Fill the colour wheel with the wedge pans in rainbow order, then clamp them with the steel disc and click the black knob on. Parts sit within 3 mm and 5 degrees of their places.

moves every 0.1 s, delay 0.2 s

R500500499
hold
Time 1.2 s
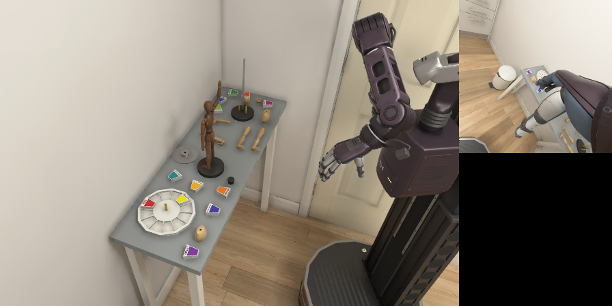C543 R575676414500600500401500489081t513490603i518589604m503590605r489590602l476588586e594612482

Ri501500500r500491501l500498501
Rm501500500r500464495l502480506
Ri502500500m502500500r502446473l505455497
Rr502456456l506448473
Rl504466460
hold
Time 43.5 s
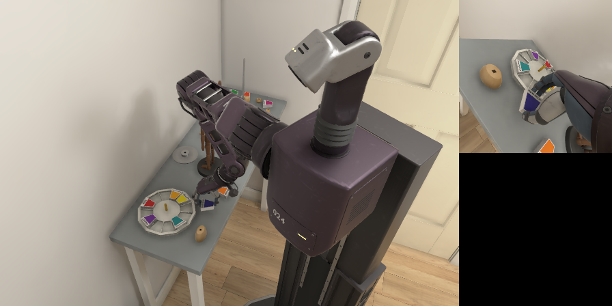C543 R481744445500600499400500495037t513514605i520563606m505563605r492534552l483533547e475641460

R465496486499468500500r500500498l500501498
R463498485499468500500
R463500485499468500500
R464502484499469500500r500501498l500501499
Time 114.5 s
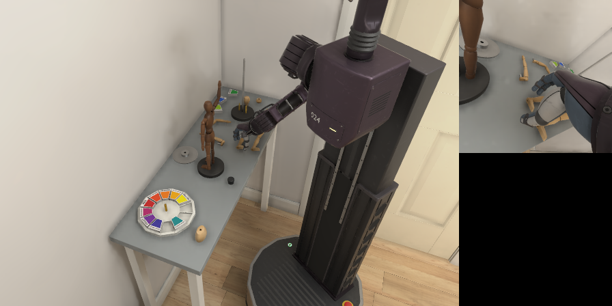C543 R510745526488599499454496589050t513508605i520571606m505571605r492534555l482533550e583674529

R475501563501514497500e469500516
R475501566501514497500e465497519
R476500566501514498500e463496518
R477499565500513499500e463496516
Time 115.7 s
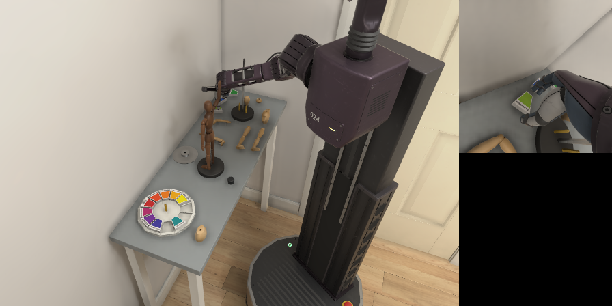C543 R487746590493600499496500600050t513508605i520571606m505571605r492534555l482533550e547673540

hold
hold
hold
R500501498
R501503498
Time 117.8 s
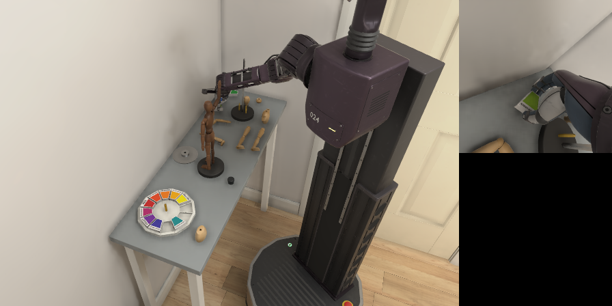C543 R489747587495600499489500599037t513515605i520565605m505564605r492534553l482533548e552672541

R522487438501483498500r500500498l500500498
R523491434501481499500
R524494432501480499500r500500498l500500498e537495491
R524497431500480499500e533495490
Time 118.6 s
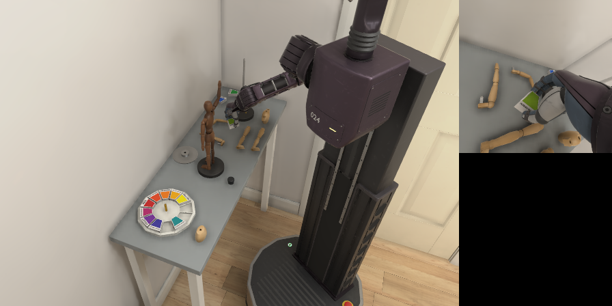C543 R506740541499600501446499584037t513514605i520564605m506564605r492534549l482533544e581669534

R520502438501483499500e516507483
R517502445501485499500r500501499l500501499e513507484
R513502455501488499500e509506487
R510502466500490500500
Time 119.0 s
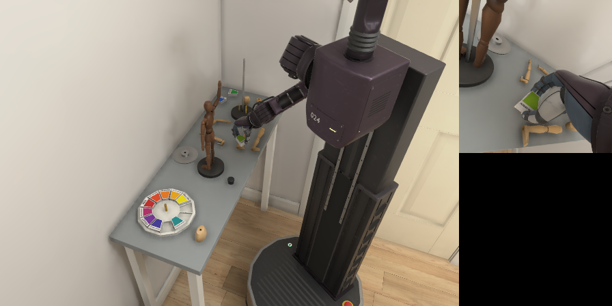C543 R514740517500600503427498569037t513514605i520564605m505564605r491535548l482534544e588672527

R506501480500494500500
hold
hold
hold
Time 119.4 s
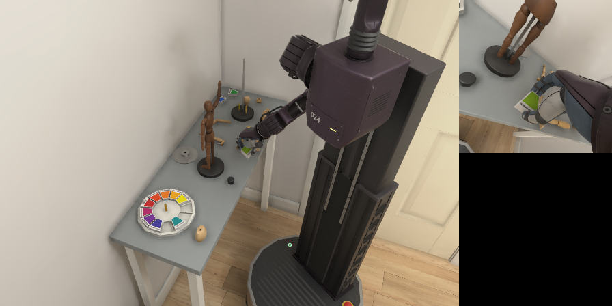C543 R518741506500600504420498560037t513514605i520564605m505564605r491535547l482535543e590673524

B500500501
B504502509
R500500498 B509505524
B516510542
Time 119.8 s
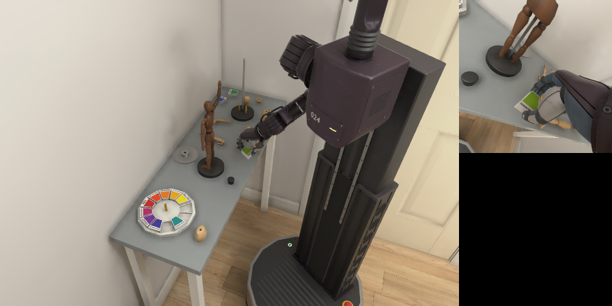C543 R518741505500600504420498559037t513514605i520564605m505564605r491535547l482535543e590673524

B521513556
R499499497 B525516565
B527517571
B527517572
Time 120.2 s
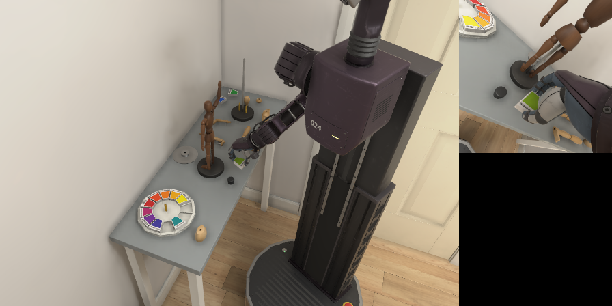C543 R508741485500600504412498547037t513514605i520564605m505564605r491535547l482535543e576673515

B525516568
B521514557
B516510543
B511506528
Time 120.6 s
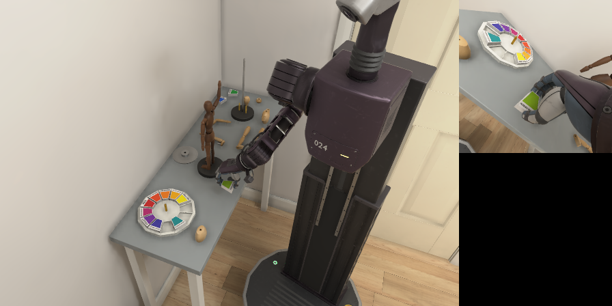C543 R499741458499600504404498529037t513514605i520564605m505564605r491535547l482535543e561673500

hold
hold
hold
hold
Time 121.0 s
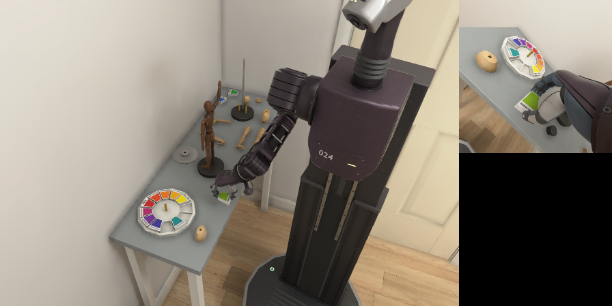C543 R498741451499600504403498525037t513514605i520564605m505564605r491535547l482535543e557673496

hold
Rt500519496r500501500
hold
hold
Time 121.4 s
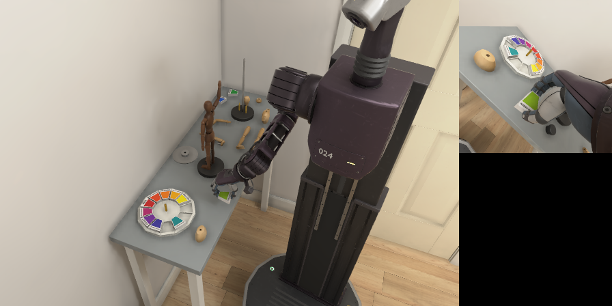C543 R498741451499600504403498525037t513514605i520564605m505564605r492535547l482535543e557673496

R495500498500499500500
R489500497500497499500
R481501496500495499500
R476502497499493499500
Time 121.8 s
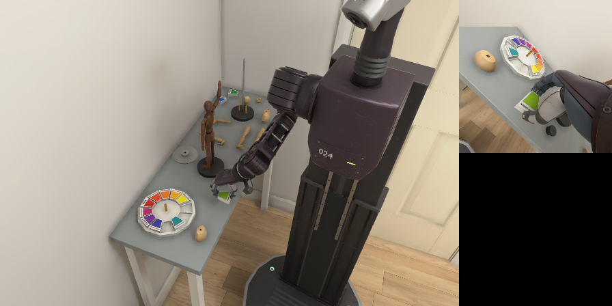C543 R496741451499600504403498523037t513514605i520564605m505564605r492536547l482535543e555673496

R471503497499491499500
R467503496498489499500
R465504496498488500500e460492509
R465505497497487500500
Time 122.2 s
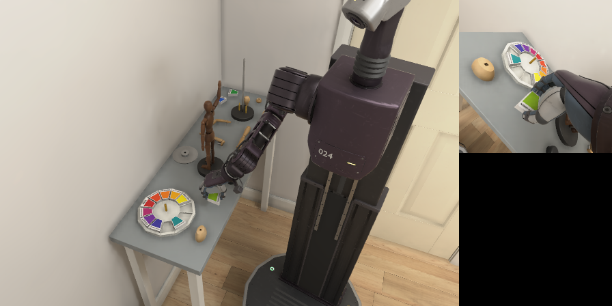C543 R485742450500600502401500512037t513514605i520564605m505564605r492536547l482535543e544673499

R466506498497487500500
R469507499496487500500
R473508499496488500500
R477508499496489500500
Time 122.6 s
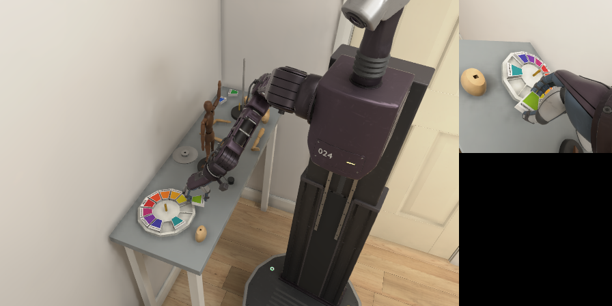C543 R472745449501600498400500495037t513514605i520564605m505564605r492536547l482535543e529669501

R483508499497492500500
R488506499497494500500
hold
R498501499
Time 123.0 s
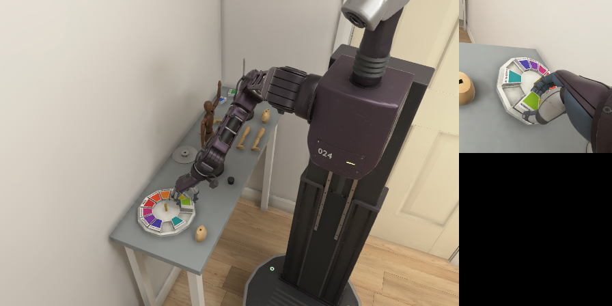C543 R465748449501600493401500483037t513514605i520564605m505564605r492536547l482535543e521667501

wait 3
R501500499
R501502499500499500500t502519496
R500505500
R500508500
